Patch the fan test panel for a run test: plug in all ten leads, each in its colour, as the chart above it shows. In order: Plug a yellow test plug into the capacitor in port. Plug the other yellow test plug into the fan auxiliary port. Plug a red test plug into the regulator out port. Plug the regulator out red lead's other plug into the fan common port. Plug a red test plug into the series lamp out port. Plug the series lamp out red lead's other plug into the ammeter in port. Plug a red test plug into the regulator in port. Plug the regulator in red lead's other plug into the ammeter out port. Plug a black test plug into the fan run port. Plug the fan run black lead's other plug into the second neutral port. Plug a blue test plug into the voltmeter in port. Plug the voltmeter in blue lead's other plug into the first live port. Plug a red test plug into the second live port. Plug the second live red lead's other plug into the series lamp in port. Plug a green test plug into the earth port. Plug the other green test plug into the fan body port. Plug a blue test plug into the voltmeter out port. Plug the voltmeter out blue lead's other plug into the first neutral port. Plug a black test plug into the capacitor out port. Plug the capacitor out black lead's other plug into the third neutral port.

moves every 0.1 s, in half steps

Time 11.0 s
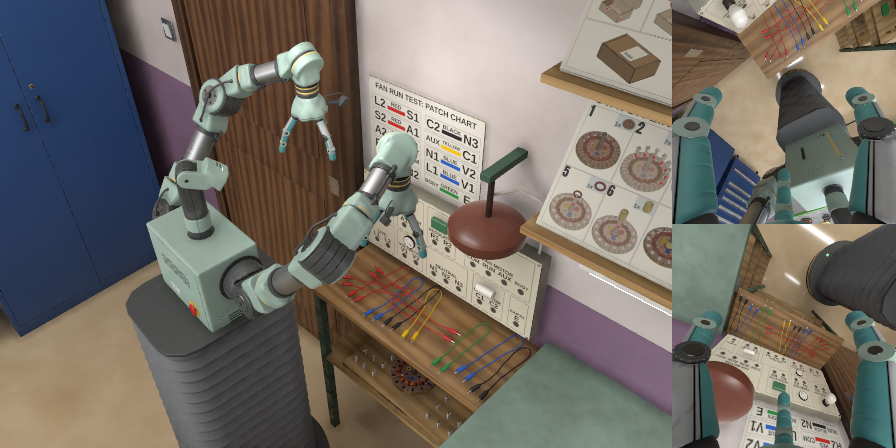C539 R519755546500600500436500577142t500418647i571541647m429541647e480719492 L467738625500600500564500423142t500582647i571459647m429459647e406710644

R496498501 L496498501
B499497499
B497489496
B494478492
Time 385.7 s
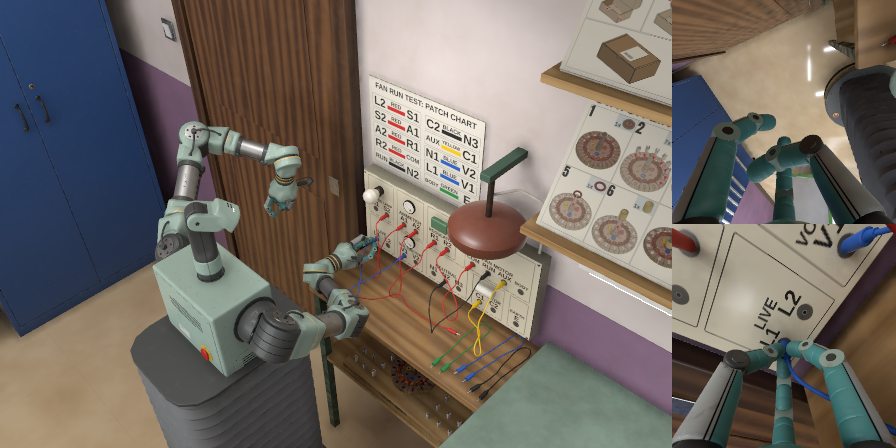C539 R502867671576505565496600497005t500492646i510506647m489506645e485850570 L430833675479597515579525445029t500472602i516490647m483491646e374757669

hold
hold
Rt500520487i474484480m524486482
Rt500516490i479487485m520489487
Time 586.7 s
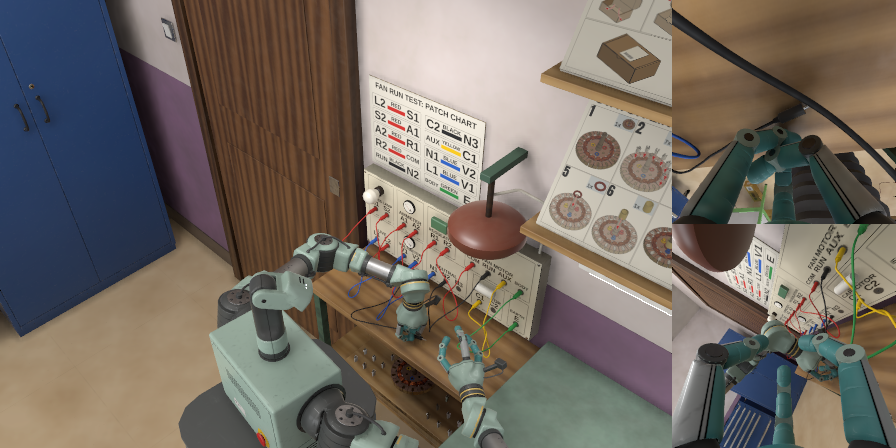C539 R556832533491486599498599514040t500472646i524514647m476514647e568813410 L529888583495600503588505452013t500472601i492507632m496496642e466816603

Li514490512m488494506
Li515490511m487496505
Lt500501498i514490507m482496504
Li513492505m480496505
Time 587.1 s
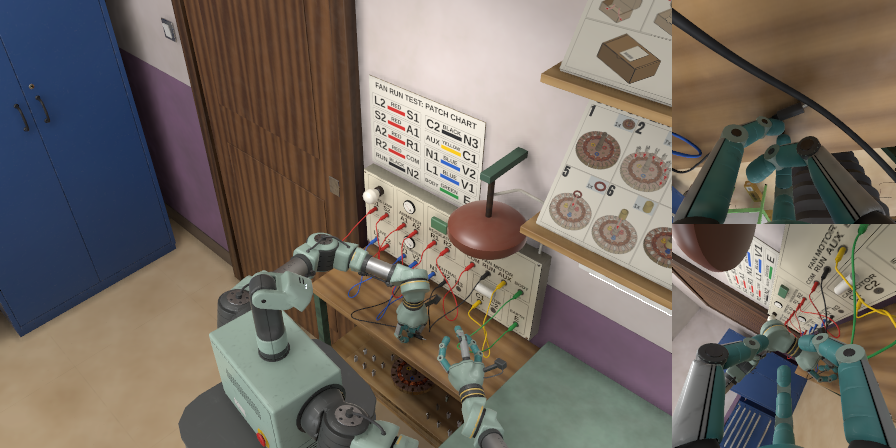C539 R556832533491486599498599514040t500472646i524514647m476514647e568813410 L529887583496600503588505452022t500472601i510495644m485492645e466816604

Li509494503m479495505
Lm483494505
Lm490494504
Lt500499501m497494504
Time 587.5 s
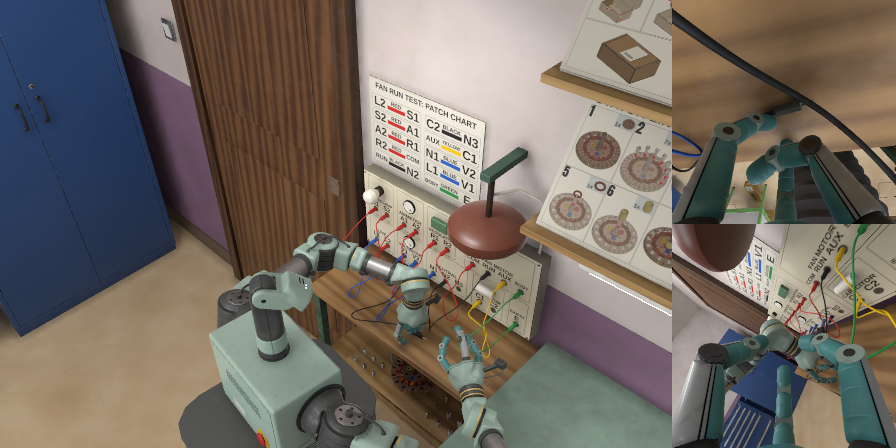C539 R556832533491486599498599514040t500472646i524514647m476514647e568813410 L529887583496600503588505452031t500472601i516491646m477491647e466815604

Lm504494503
Lt500499501m509494501
Lt500500501m513494500
Lm514495497
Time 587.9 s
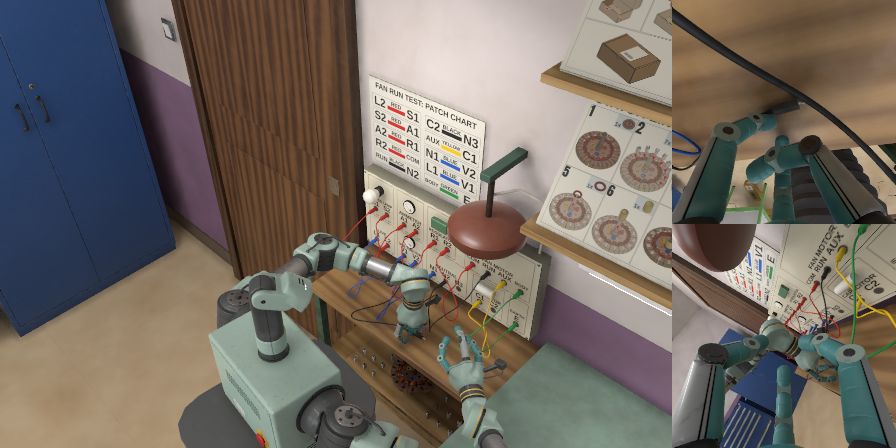C539 R555832533491486599498599514040t500472646i524514647m476514647e568814410 L529887582495600502588505452028t500471602i516491646m487488648e466815603

Lm511498496
Lm503502497
L496496501m493505499
L493486501i504499502m490504501
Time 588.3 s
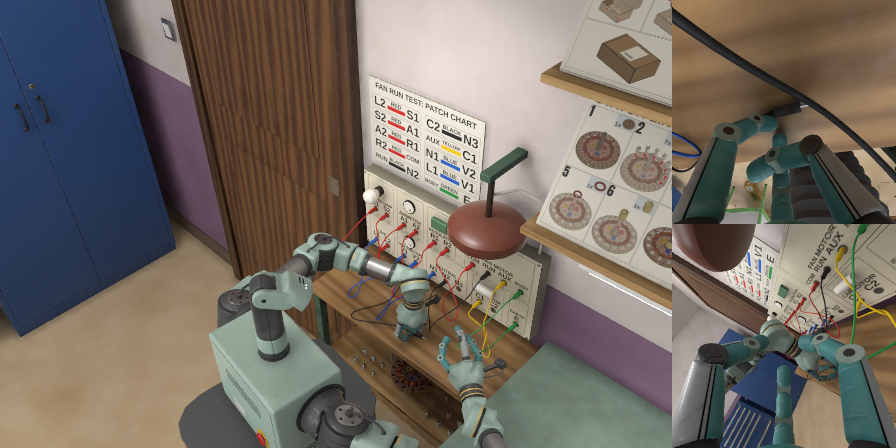C539 R556832533491486599498599514040t500472646i524514647m476514647e569814410 L529887583495600503588505452024t500472603i515491646m490490644e466816603

L487468503i505498503m492501502
L482450507
L478444511i500499500
L478448511i498501499
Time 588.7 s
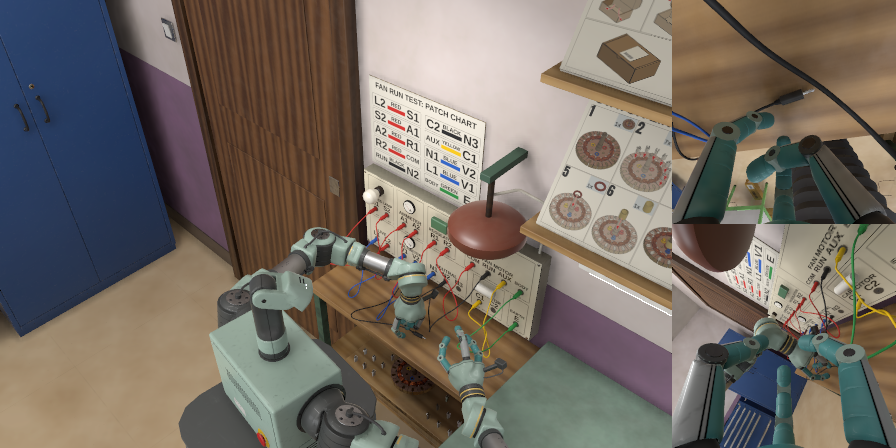C539 R556832533491486599498599514040t500472646i524514647m476514647e568813410 L527881584496600503588505452030t500472602i518489648m484490646e464812605

L482464510
hold
hold
hold
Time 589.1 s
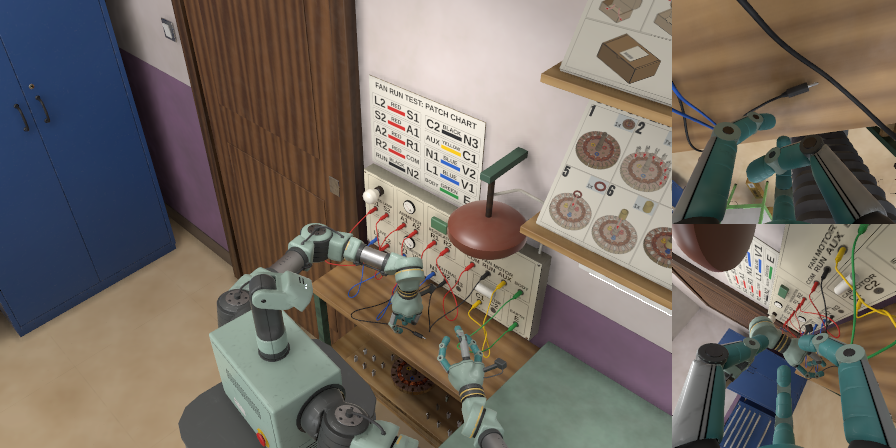C539 R556832533491486599498599514040t500472646i524514647m476514647e568813410 L525878585496600503588505452029t500472602i517490647m484490646e462809607

hold
L504502502500504500500
L513508503500508500500
L529516504500514500500
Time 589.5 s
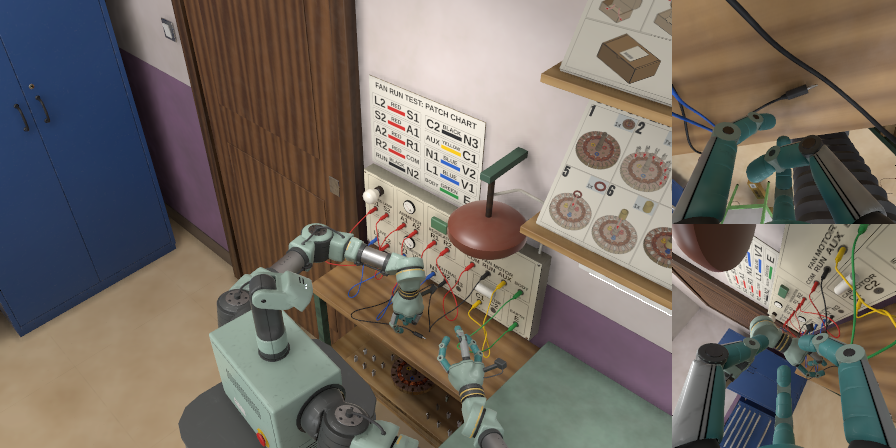C539 R555832533491486599498599514040t500472646i524514647m476514647e568813410 L527878585496600503587505450029t500472602i517490647m484490646e463809607

L542522504500520500500
L552528501500522500500
L555530494500520500500
L549532488500514500500
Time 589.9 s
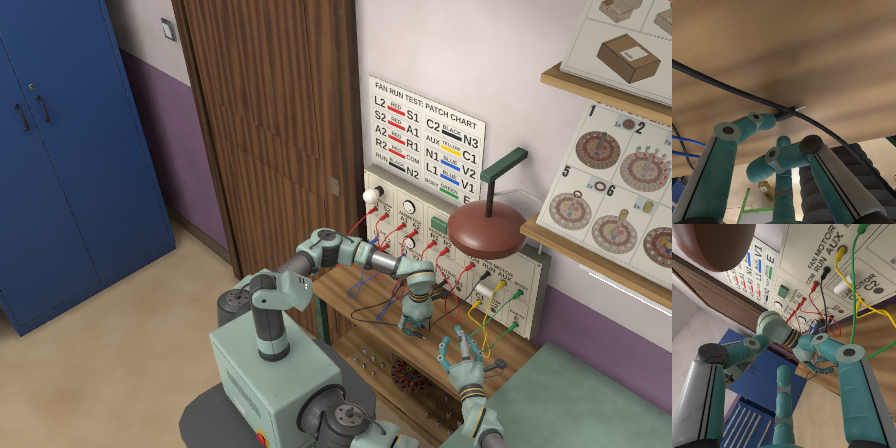C539 R556832533491486599498599514040t500472646i524514647m476514647e568813410 L534883585495600503581506442029t500472603i517490647m484490646e469811603

L538530484
L524526488
L511520491
L503514495
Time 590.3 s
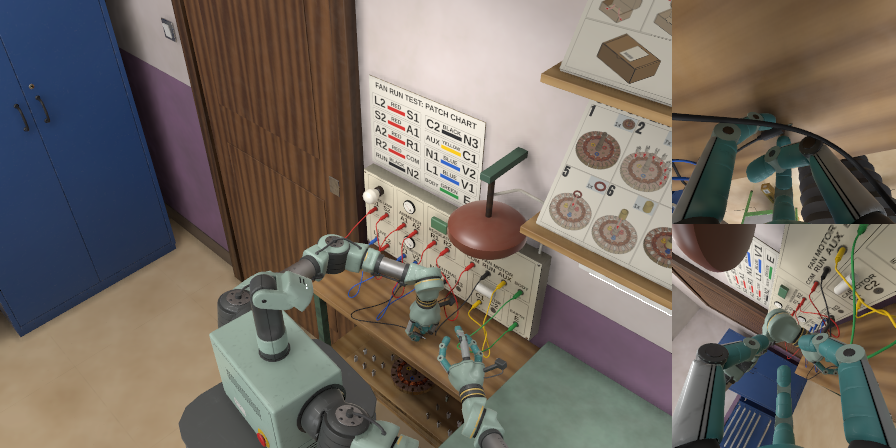C539 R556832533491486599498599514040t500472646i524514647m476514647e568813410 L539887583495600503580506440028t500472602i517490647m484490646e474814598

hold
Li500501500
Li500502500
Li500503500m499500501
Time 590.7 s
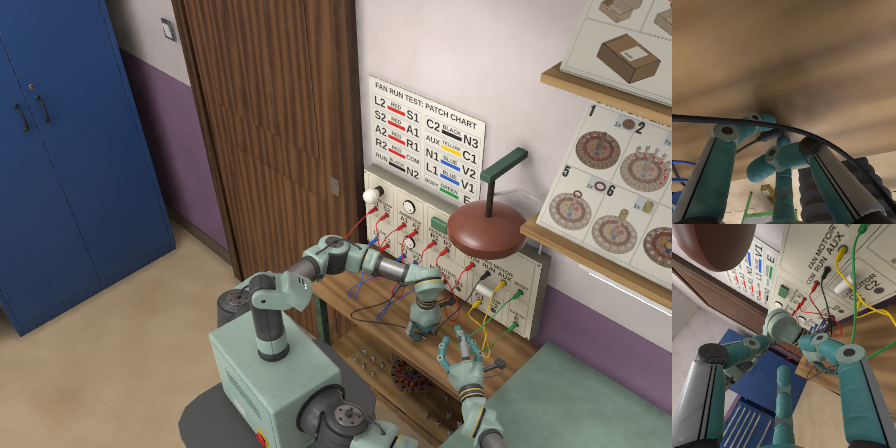C539 R555832533491486599499599514040t500472646i524514647m476514647e568813410 L539887583496600504580506440028t500472603i516490646m484490646e474814598

hold
Li493507500m508506501
Li484511491m514509494
Li483509490
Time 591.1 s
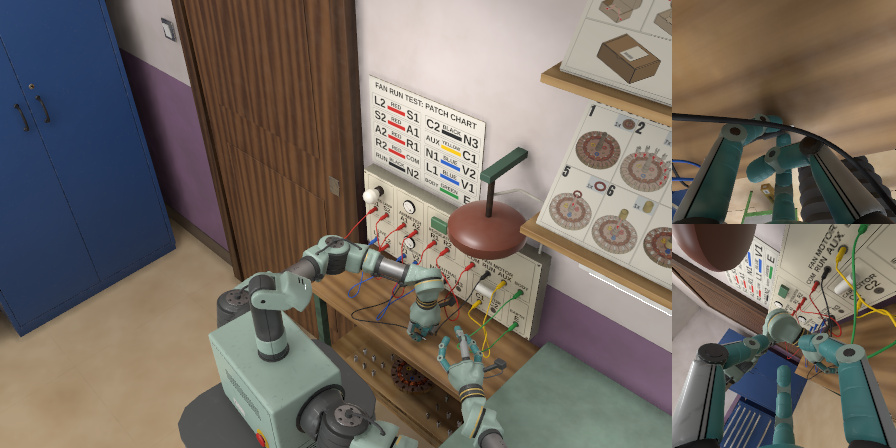C539 R555832533491486599499599514040t500472646i524514647m476514647e568814410 L538887583495600503580506440019t500472602i511498644m489494646e474814598

L498504501i487505492m509506494
Li489499495m507502496
Li491498497
Lt500500499
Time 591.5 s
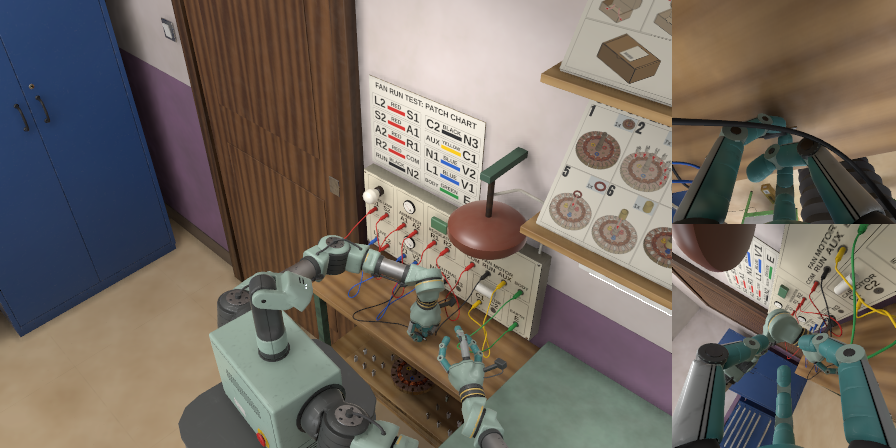C539 R556832533491486599498599514040t500472646i524514647m476514647e568814410 L539887583495600503579506440018t500472603i510499643m488495645e474814598

Lt500500498m508503497
hold
Li492498497
hold
hold
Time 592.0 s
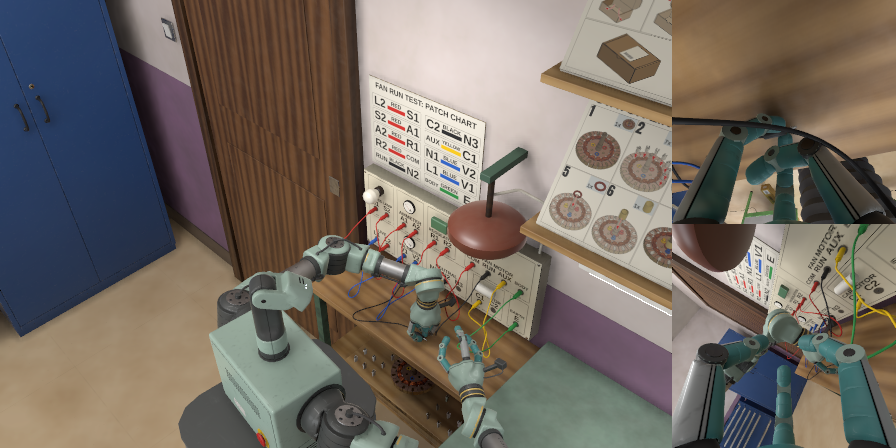C539 R556832533491486599498599514040t500472646i524514647m476514647e568813410 L539887583495600503580506440019t500472601i510499643m488495645e474814598

L496496501
L494492502
L488484507e492500506
L479474512
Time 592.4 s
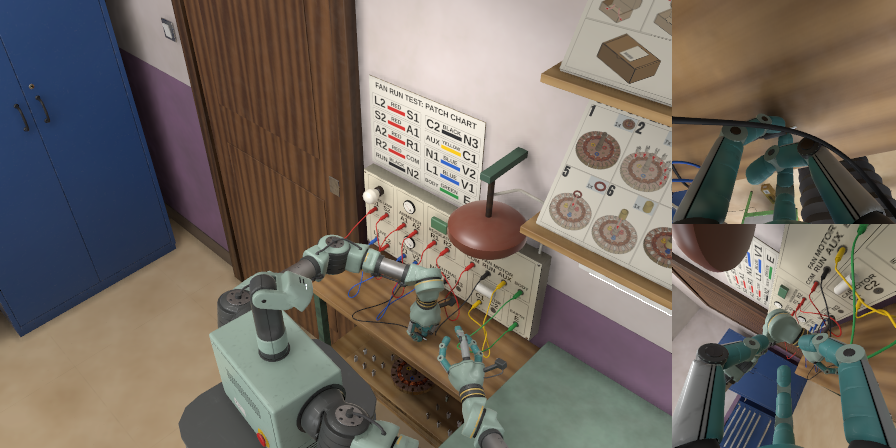C539 R556832533491486599498599514040t500472646i524514647m476514647e568814410 L538887583495600503580506440019t500472601i510498643m488495645e474814598

L467468517
L457466517
L449466511
L446468503
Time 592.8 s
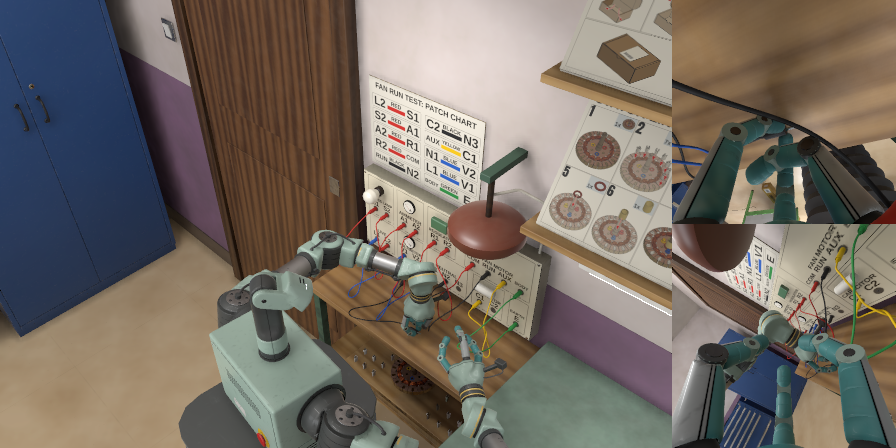C539 R556832533491486599498599514040t500472646i524514647m476514647e568814410 L533882586496600503580505440019t500472601i510498643m487495646e469812602

L450472500
L459478498t500500501
L472484497
hold
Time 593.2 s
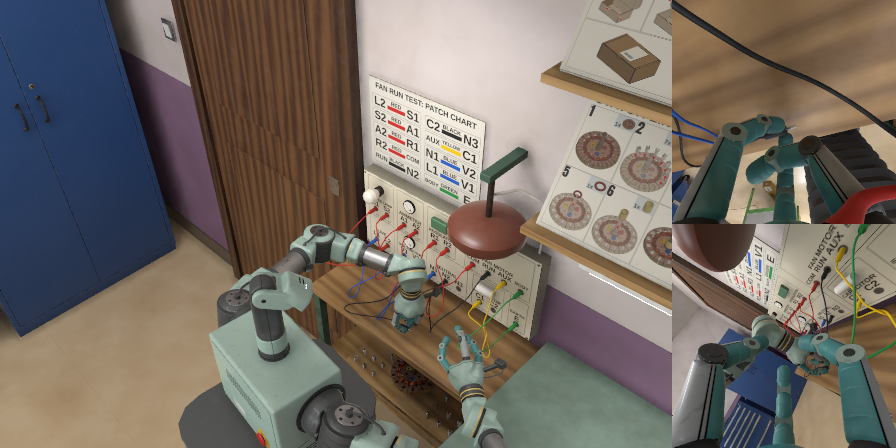C539 R556832533491486599499599514040t500472646i524514647m476514647e568814410 L527879586496600503580505440019t500472601i510498643m487495646e464810606

hold
hold
hold
hold
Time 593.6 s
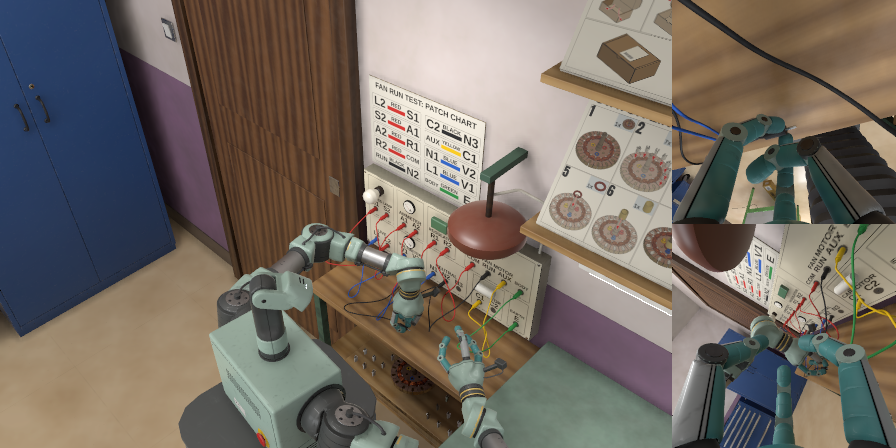C539 R556832533491486599498599514040t500472646i524514647m476514647e568814410 L526879585496600503580506440019t500472602i510498643m487495646e463809606

hold
hold
hold
hold
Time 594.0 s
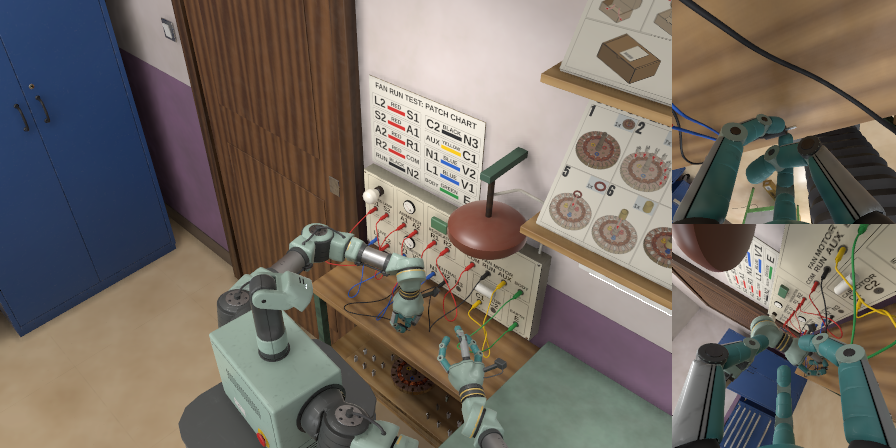C539 R556832533491486599498599514040t500472646i524514647m476514647e568814410 L526879585495600503580506440019t500472601i510498643m487495646e463809606

hold
hold
hold
hold
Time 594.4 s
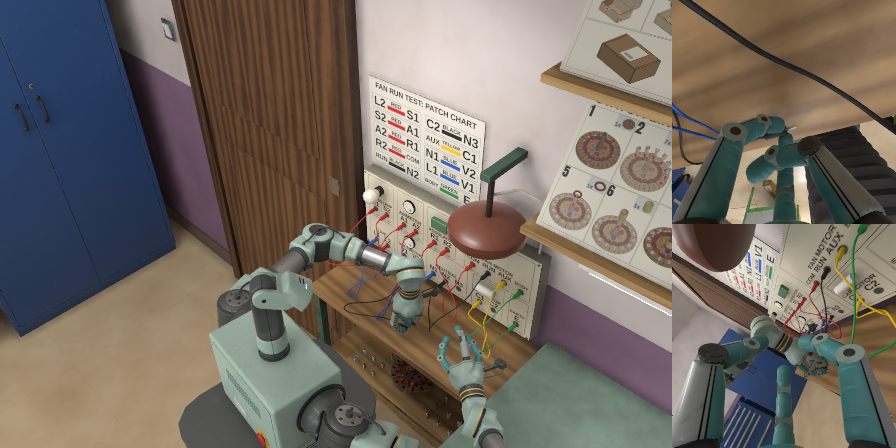C539 R556832533491486599498599514040t500472646i524514647m476514647e568814410 L526879585495600503580506440019t500472602i510498643m487495646e463809606

R489496509503500500500 L496492501499498498500
R483496520506500501500 L490482503499494498500
R465496539510500500500 L475458510496480498500
R452496555511500501500 L458436519494464499500
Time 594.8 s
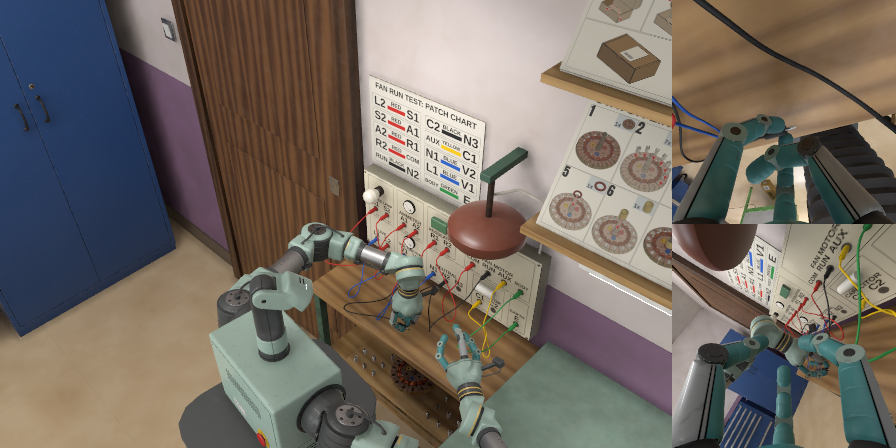C539 R554831535491484598498599516040t500472646i524514647m476514647e569815412 L526877586496600503581505442019t500472601i510498643m487495646e462809607

R439496571513500500500e513546585 L446414529489440499500
R433494579514500501500e511548598 L440404537486424499500
R430494582513500500500e507548606 L442402540483410498500
R428496583511500501500e502550605 L451406541483404496500
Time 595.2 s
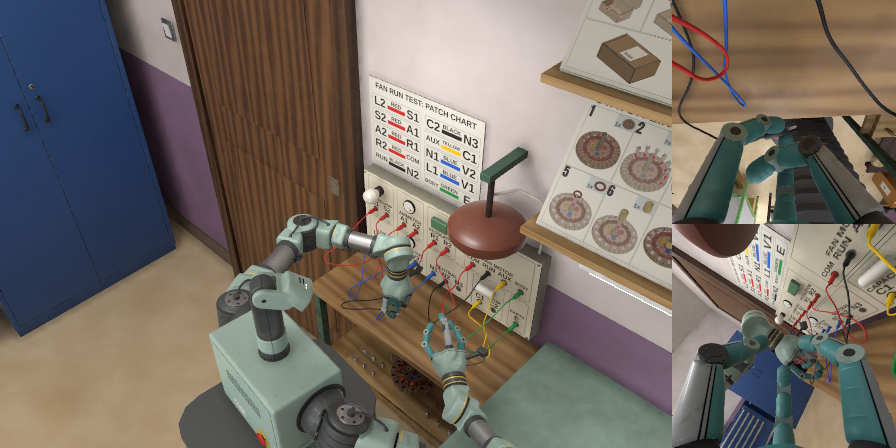C539 R545831546491477597498597523040t500472646i524514647m476514647e571822425 L518864590497600495596501472019t500472601i510498643m487495646e452804612

R428496583510500500500e498546608 L459416539484402493500
R428494583508500501500e494542609 L468426537485400489500
R428494583e491534609 L473436536489400486500
R428492583501500502500 L477442535489400483500
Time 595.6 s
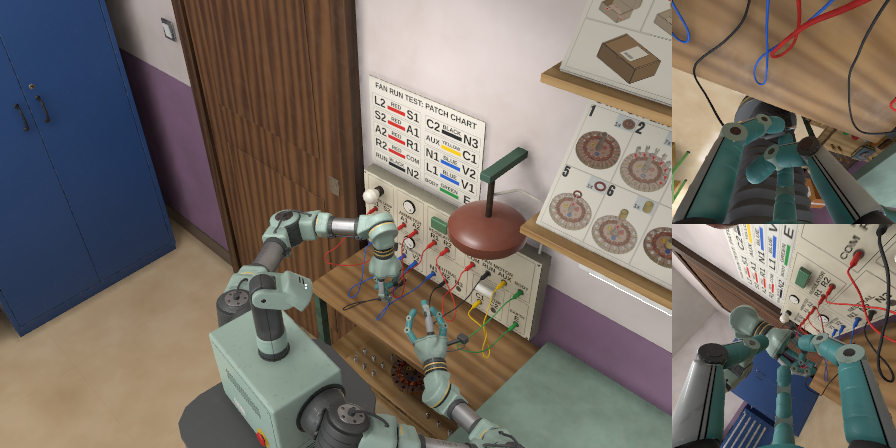C539 R535830558491473596497596527040t500472646i524514647m476514647e570829441 L513853596506599488597496522019t500472602i510498643m487495646e441803616

R430494582497500500500 L478446533490400482500
R430494582494500499500 L480448532490400482500
R430492582492500499500 L481448531492400481500
R430492582489500499500e483488611 L480448529492400481500
